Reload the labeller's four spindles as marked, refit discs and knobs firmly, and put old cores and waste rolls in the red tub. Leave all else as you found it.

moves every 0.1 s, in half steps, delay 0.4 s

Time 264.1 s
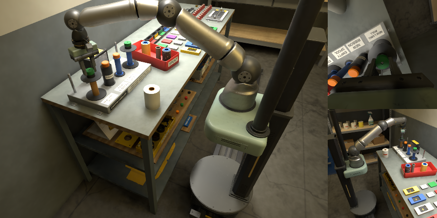C542 R411628457500600500427500431036e501565461

R500500500500504500500
R501500501500536500500
R501498501500578500500
R500498500500598500500
R499500499500602500500
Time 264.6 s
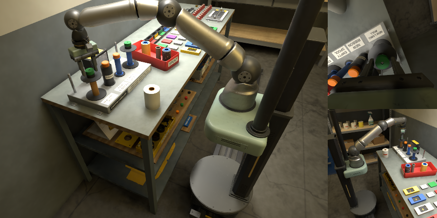C542 R411628457500600500426500432049e501565461

R500502500500602500500
R500500500500602500500
R500500500500602500500
R500500500500602500500
R500500500500604500500
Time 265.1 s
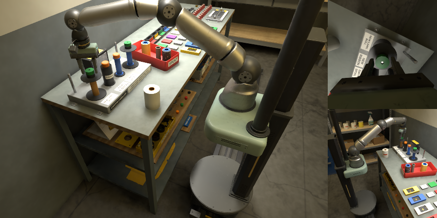C542 R411628457500600500401500512049e502563457

R500500500500604500500
R500500500499602499500
R501500501499602499500
R500502500501602499500
R501500499500602500500
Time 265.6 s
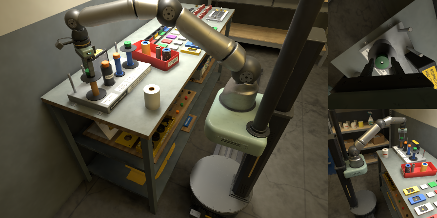C542 R411628457499600500456500590049e502562453

R501500499500602500500
R501498501500602500500
R499500499500602500500
R500500500500604500500
R500500500500604500500
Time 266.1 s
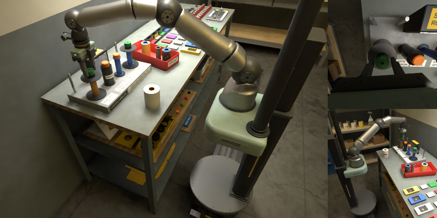C542 R411628457500600500549500587049e501562448

R500500500500602500500
R500500500500602500500
R500500500500602500500
R500500500500602500500
R500500500500602500500
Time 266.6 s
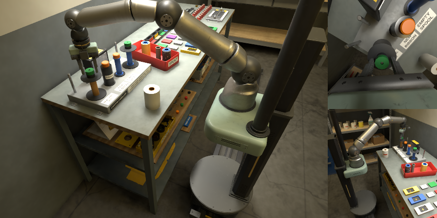C542 R411628457500600500600500497049e501562444

R500502500500602500500
R500502500500604500500
R500500500500604500500
R499500501500600500500
R500500500500566500500
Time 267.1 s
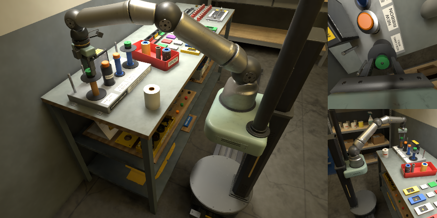C542 R411628457500600500562500421049e500563439

R500500500500526500500
hold
R500500500500500500477
hold
hold
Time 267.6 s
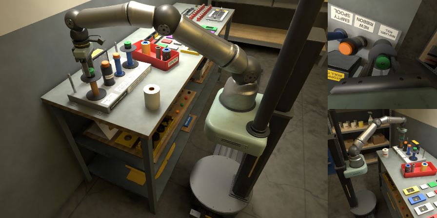C542 R411628457500600500496500400049e499564436

hold
R500500503500496500500
R500500503500464500500
R500498503500424500500
R501498501500402500500
R501498501500396500500
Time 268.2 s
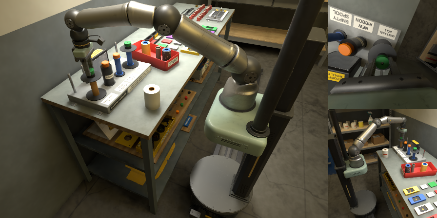C542 R411628457500600500496500400036e499564437

R501498501500396500500
R501498501500396500500
R501498501500396500500
R501498501500398500500
R501498501500396500500
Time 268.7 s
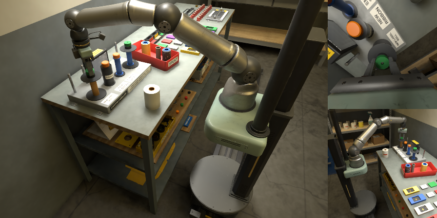C542 R411628457500600500567500426036e500563440

R501498501500396500500
R501498501500396500500
R501498501500396500500
R501498501499396501500
R501498501499396501500
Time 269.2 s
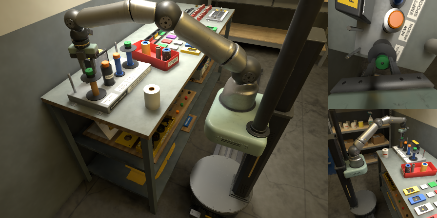C542 R411628457500600500599500515036e500562444

R501498501500398500500
R501498501500398500500
R501498501500396500500
R501498501500396500500
R501498501500396500500
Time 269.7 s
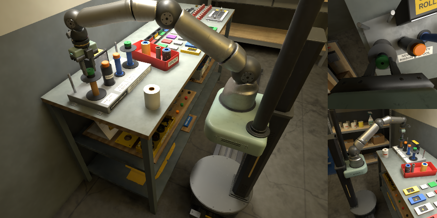C542 R411628457500600500534500594036e501562449

R501498501500396500500
R501498501500398500500
R501498501499398499500
R503498503499396499500
R501498501500396500500
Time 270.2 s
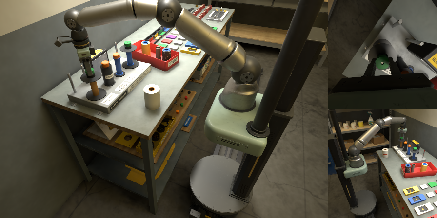C542 R411628457500600500440500580036e501562453

R501498501500398500500
R501498501500398500500
R500498503500396500500
R500498503500400500500
R500498503500432500500
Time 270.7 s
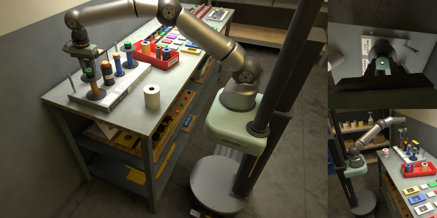C542 R411628457500600500400500504036e502563457

hold
R500498503500496500500
hold
R500500500500500500500
hold
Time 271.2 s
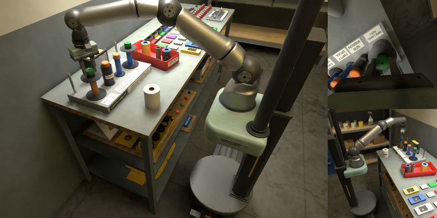C542 R411628457500600500427500432036e502564460

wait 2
R500500500500500500513
hold
R500500500500502500500
R500500500500528500500
R501498501500570500500
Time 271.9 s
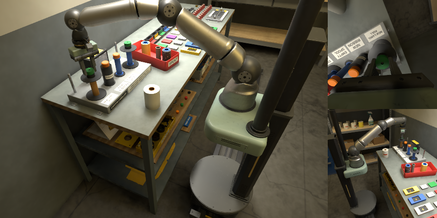C542 R411628457500600500427500431049e502564460

R501498501500596500500
R500500500500602500500
R500500500499602499500
R500500500499602499500
R500500500500604500500
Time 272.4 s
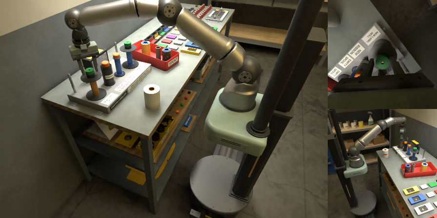C542 R411628457499600500402499479049e502563458

R499500499501604499500
R500500500500602500500
R500502500500602500500
R501498501500602500500
R500500500500602500500
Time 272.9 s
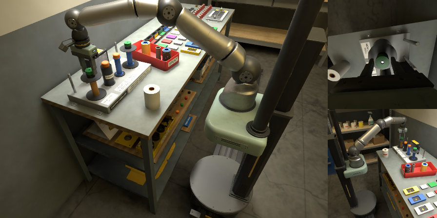C542 R411628457500600500422500563049e501563454

R500500500500602500500
R500500500500602500500
R500500500500602500500
R500500500500602500500
R500500500499604499500
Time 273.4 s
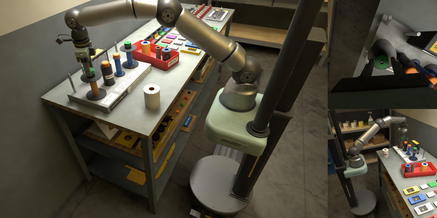C542 R411628457500600500508500600049e501562449

R500500500499604499500
R500500500500602500500
R499500499500602500500
R500500500500602500500
R500500500500602500500
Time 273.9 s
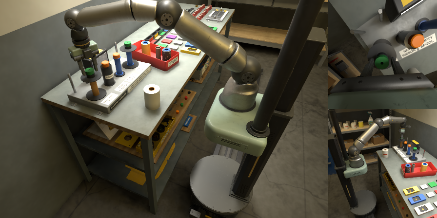C542 R411628457500600500588500548049e501562445

R500498500500602500500
R500500500500602500500
R500502500501602499500
R500500500501602499500
R500500500500604500500
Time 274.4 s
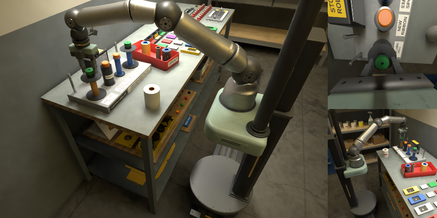C542 R411628457500600499589500454049e500562441

R500500500500604500500
R500500500500576500500
R500500500500532500500
hold
R500500500500500500477
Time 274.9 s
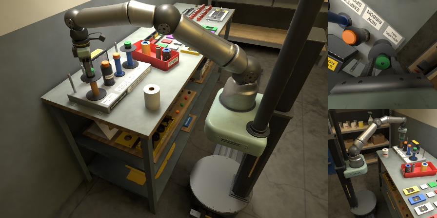C542 R411628457500600500504500400049e499564437

hold
hold
hold
hold
R499500501501472501500
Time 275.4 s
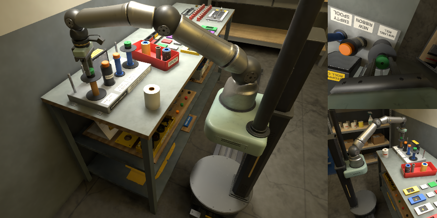C542 R411628457500600499496499400036e499564436

R499500501501430501500
R499500501500404500500
R499500501500398500500
R499500501501398501500
R499500501500398500500
R500500500499398501500
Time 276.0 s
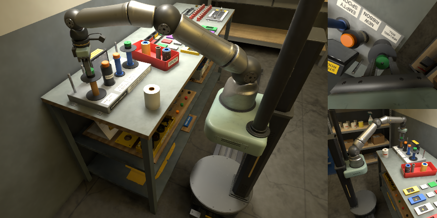C542 R411628457500600500540499408036e499564438

R500500500499396501500
R500500500500396500500
R500500500500398500500
R501500501499398501500
R501500501499398501500
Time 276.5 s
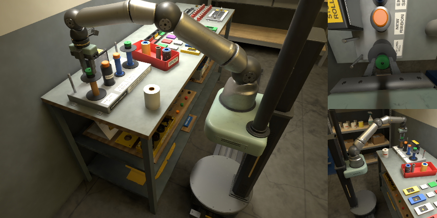C542 R411628457500600500600500492036e500563442

R503500500499398501500
R503500500500396500500
R503500500500396500500
R503500500499398499500
R503500500499398499500
